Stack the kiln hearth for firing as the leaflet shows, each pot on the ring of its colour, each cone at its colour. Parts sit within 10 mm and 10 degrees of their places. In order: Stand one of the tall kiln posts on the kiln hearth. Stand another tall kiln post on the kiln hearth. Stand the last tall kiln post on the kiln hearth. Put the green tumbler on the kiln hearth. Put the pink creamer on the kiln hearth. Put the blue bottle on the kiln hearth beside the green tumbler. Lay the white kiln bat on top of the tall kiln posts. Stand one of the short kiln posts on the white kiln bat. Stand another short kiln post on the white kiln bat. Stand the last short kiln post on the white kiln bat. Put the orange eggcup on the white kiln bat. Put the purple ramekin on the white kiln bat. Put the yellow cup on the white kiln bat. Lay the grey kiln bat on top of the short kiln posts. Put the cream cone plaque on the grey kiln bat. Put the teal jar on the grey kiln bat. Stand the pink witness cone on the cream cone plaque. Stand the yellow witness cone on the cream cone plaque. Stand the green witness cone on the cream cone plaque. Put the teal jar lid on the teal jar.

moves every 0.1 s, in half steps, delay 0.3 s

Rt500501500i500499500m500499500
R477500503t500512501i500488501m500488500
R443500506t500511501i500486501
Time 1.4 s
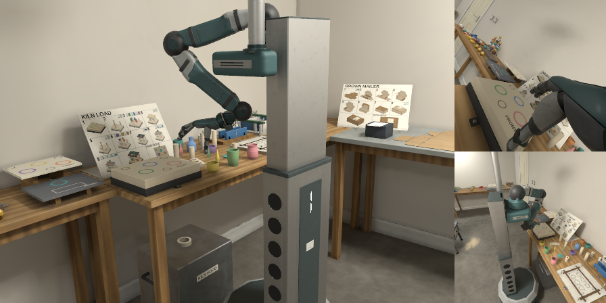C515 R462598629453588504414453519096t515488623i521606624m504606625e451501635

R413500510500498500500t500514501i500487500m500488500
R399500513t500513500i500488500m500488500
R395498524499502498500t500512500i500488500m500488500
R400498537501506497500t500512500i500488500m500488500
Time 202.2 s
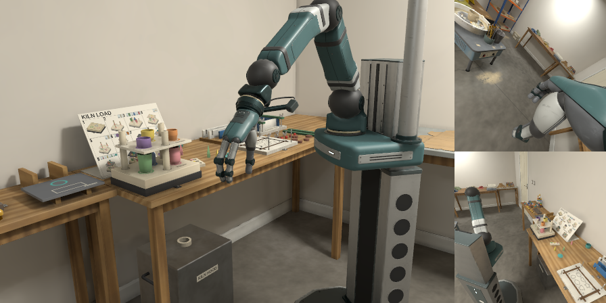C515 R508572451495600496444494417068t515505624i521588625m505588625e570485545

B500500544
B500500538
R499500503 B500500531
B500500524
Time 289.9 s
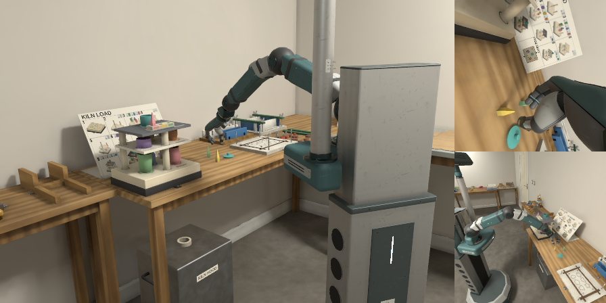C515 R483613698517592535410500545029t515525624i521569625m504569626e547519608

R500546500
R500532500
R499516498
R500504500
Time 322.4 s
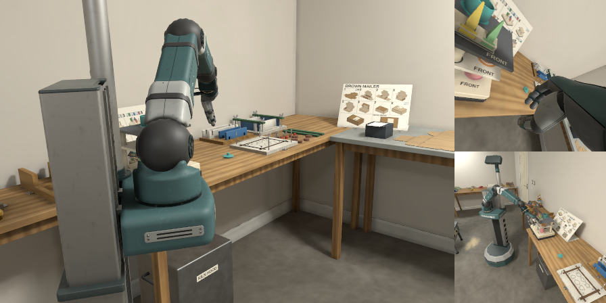C515 R485576626519598509487493599029t515525624i522569625m504569625e473499509

R595550488497524508500
R595550488499524507500
R597548487499524507500
R597548487499524507500
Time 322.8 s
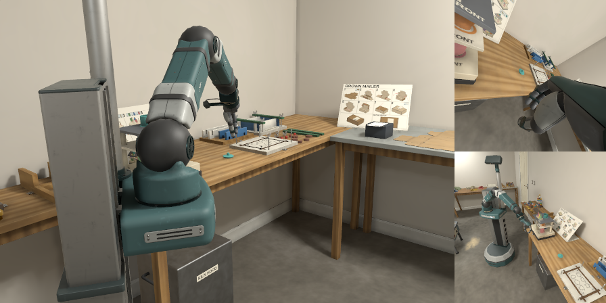C515 R505588624513599504506495600029t515525624i522569625m504569625e481504512

R596550485499524507500
R594550486500524509500
R594550486500524509500
R590546488499522507500
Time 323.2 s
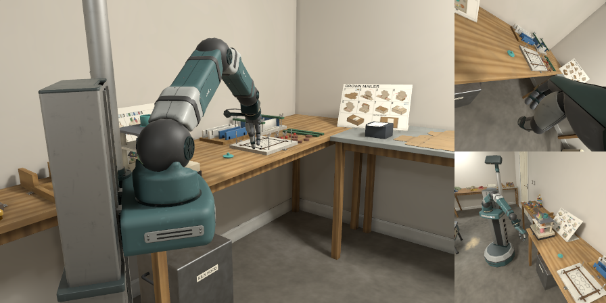C515 R525599621508600501524497597029t515525624i522569625m504569625e490511514

R572538488500518504500
R552526492502512504500
R529512495501506502500
hold
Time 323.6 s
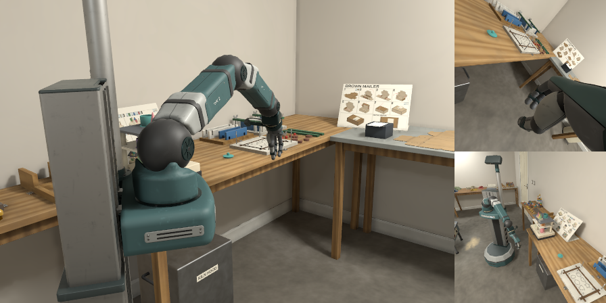C515 R544609618501600499541500591029t515525624i522569625m504569625e500523516

hold
hold
B502500502
B507500506
B514500512
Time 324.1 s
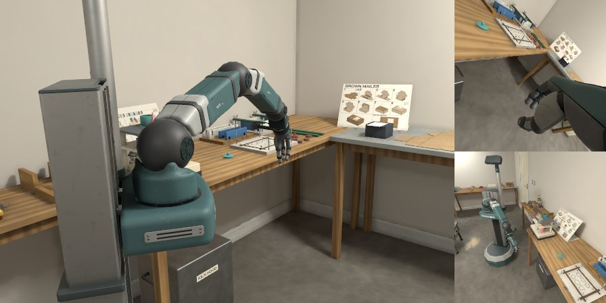C515 R549612617500600500545500589029t515525624i522569625m504569625e503527516

B522500518
B529501524
R500500500 B536501530
R498500501 B542501534
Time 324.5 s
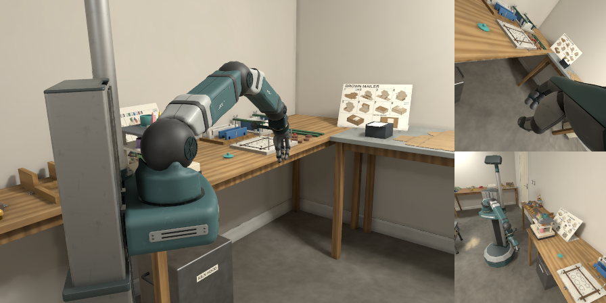C515 R549612620500600500543500590029t515525624i522569625m504569625e504527518

B548502540
R501502502 B553502546
B558502548
R500500500 B562503551
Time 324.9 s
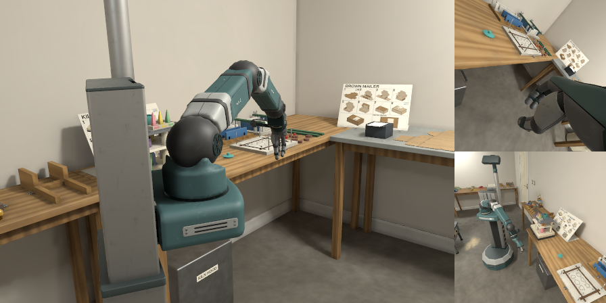C515 R547612632500600500535500594029t515525624i522569625m504569625e512527527

B565503556
B568504557
B569504558
B570504559
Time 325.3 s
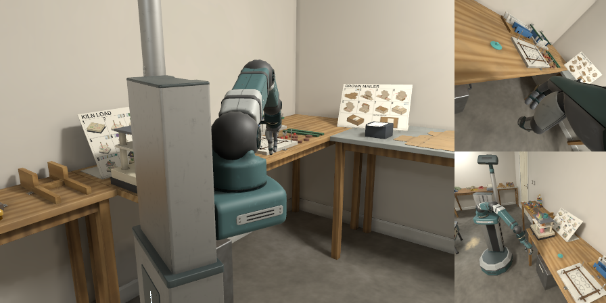C515 R541612652500600500520500598029t515525624i522569625m504569625e522527543

R498500501 B571504558
B570504558
B568504557
R499500498 B566504555
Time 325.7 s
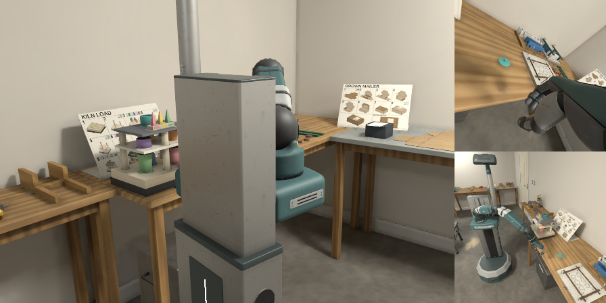C515 R530612674500600500502500600029t515525624i522569625m504569625e531527563

B563503552
B559503548
B554503545
B549503541
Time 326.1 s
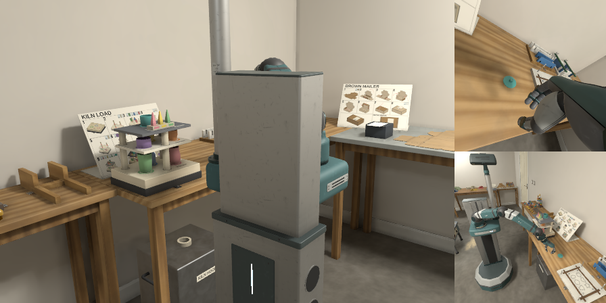C515 R516612695500600500484500599029t515525624i522569625m504569625e537527585

B544502536
B538502530
R502498499 B531501524
B523501518
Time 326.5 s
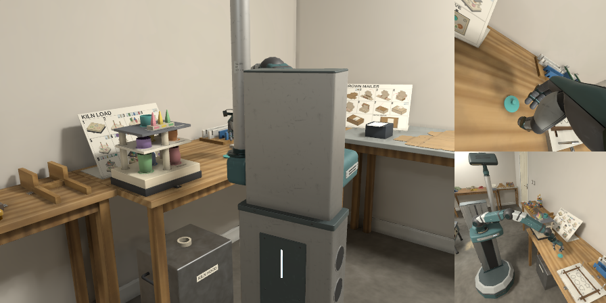C515 R502612709500600500470500595029t515525624i522569625m504569625e538527604

R504498500 B516501513
B509501508
hold
hold
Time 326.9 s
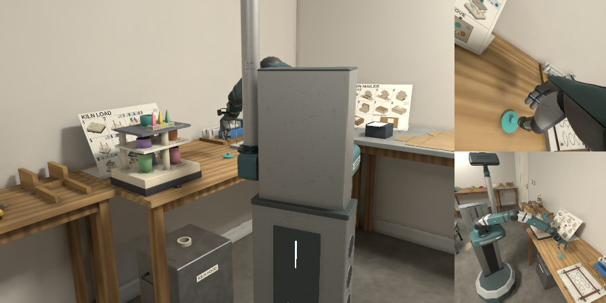C515 R494612716500600500463500593029t515525624i522569625m504569625e539527614

hold
hold
hold
R500500500
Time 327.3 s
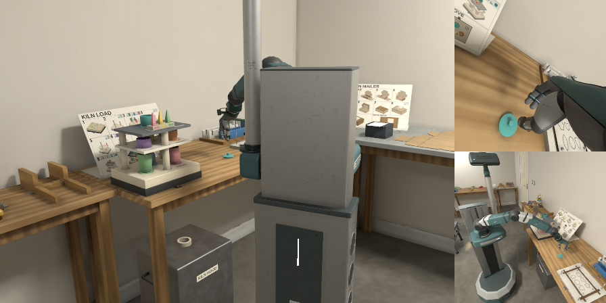C515 R494612718500600500462500592029t515525624i522569625m504569625e539527616

hold
hold
hold
R511518499500502500500 B500500500
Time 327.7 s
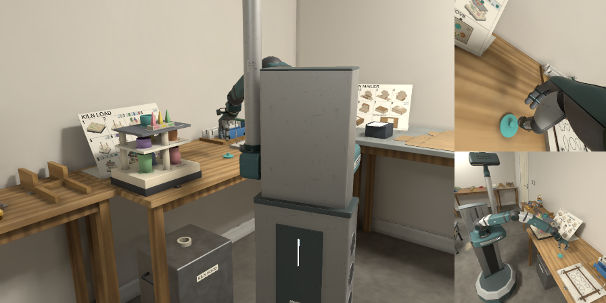C515 R493612717500600500462500592029t515525624i522569625m504569625e539527616

R520534499
R518536500500502500500
R513526500
R508514498
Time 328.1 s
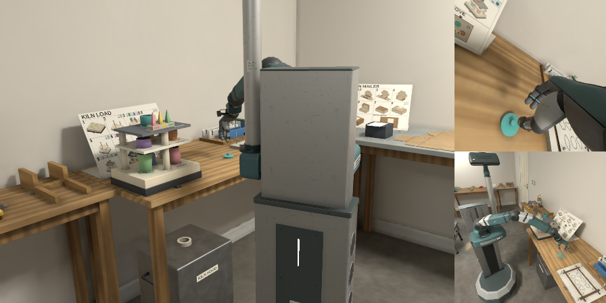C515 R494615717500600500462500593029t515525624i522569625m504569625e539527616

hold
hold
hold
hold
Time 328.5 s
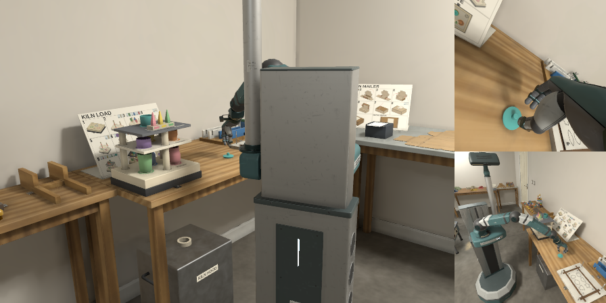C515 R496619717500600500463500593029t515525624i522569625m504569625e540529617

R500528500
R500556500
R500556500
R501538502
R502518499
hold
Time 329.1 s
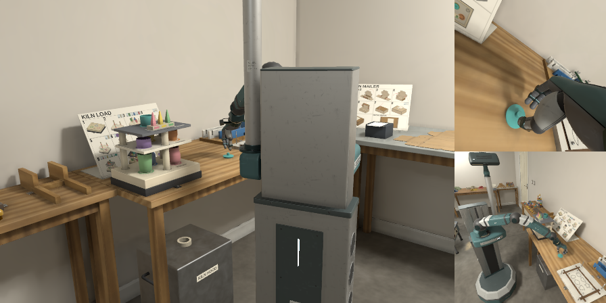C515 R496625717501600500463500593029t515525624i522569625m504569625e539533618

R500500500
hold
hold
hold
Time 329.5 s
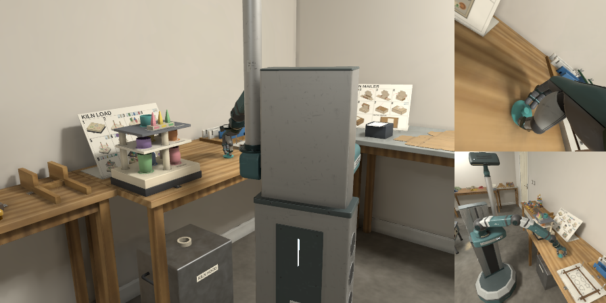C515 R496631717500600500463500593029t515525624i522569625m504569625e539537619

Rt500504500i500495500m500495500
hold
Rt500504500i500495500m500495500
Rt500504500i500495500m500495500
Ri500495500m500495500
Rt500503500i500495500m500495500
Rt500503500i500495500m500495500
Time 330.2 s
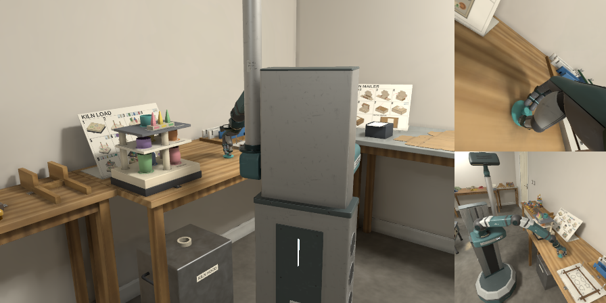C515 R496631717500600500463500593021t515528624i522564625m504564625e539537619

Rt500504500i500495500m500495500
Ri499494500m500495500
Rt500499500i499500500m500495500
R500500500t500502500i499497499m500500499
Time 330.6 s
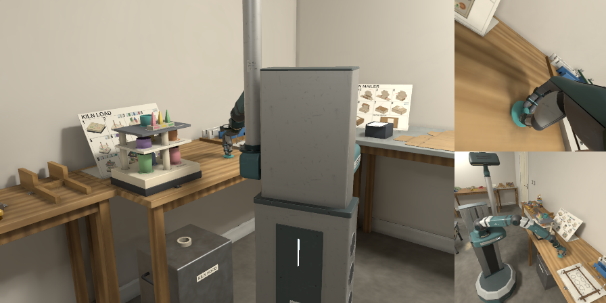C515 R496631717500600500463500593011t515532624i522559626m504558625e539537619

Rt501507498i500495498m500500499
Rt501508498i500494498
hold
Rt501507498i499494498m500499500
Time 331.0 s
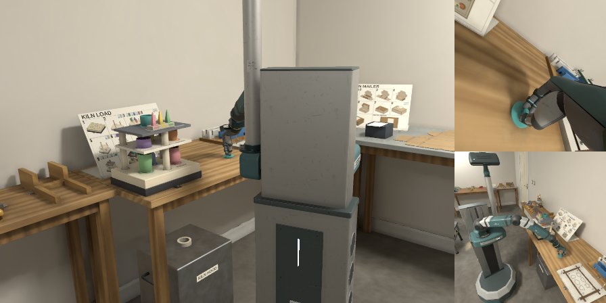C515 R496631717500600500463500593008t515532625i521557626m504553625e539537619

hold
Ri499493498
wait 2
R496466493
R491432482
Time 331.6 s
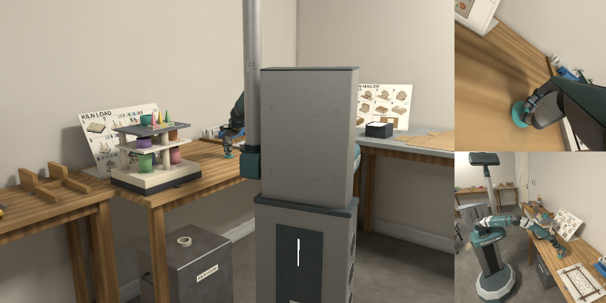C515 R496631717500600500463500593006t515534624i521556626m504553625e539537619

R483418462500496500500t501508498m500499499
R475420446500494500500
R469420439500492500500
R467420438499492498500
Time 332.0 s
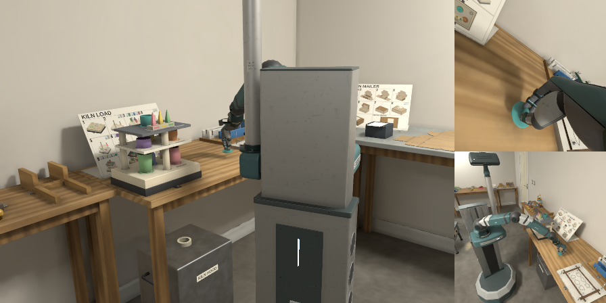C515 R495621714500600500462500593006t515533624i521556626m504553625e539530617

R468420438497492499500
R467420438497490499500
R467420438500490500500
R466420437500490500500
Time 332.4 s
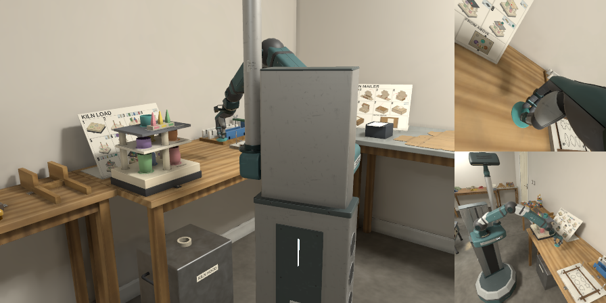C515 R488604701500600501457499590006t515534624i521556626m504553624e538511608

R466422437497490499500
R464422438497490499500
R460424438500488500500
R452428437500488500500
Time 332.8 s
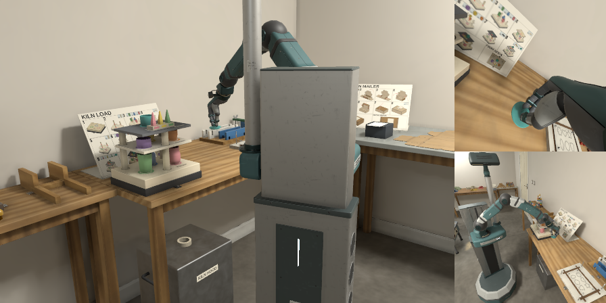C515 R481586688500600501450499587006t515534624i521556626m504553624e539497597

R445434436498486501500
R439442437497486499500
R431448439500484500500
R423454440500484500500
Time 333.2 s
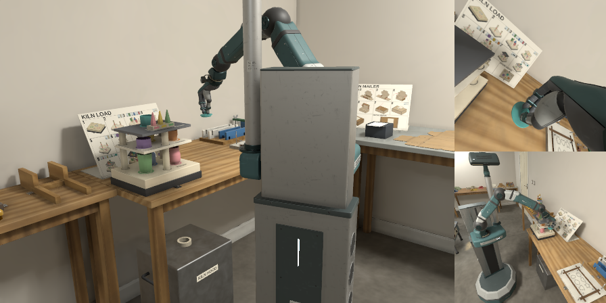C515 R472570674500600501443499582006t515534624i521556626m504553624e539488586

R417464443500484500500
R411472444500482500500
R409482448500482500500
R405488449500484500500
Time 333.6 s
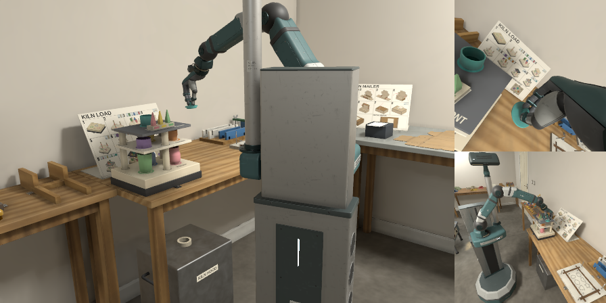C515 R457559661500600500433500574006t515534624i521556626m504553624e537485579

R402494453498484501500
R401498456500486500500
R405504458501486502500
R413510461501488502500
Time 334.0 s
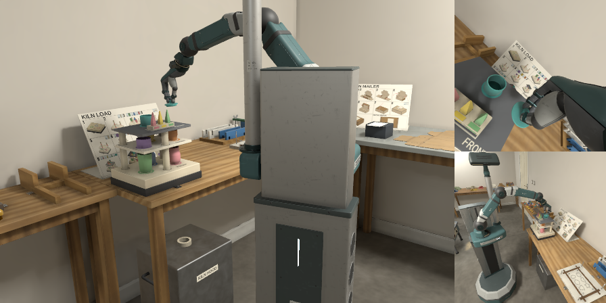C515 R437555651500600500424500565006t515534624i521556626m504553624e529488577

R444524472500492500500
R475536486
R493524495
R499508498501500502500
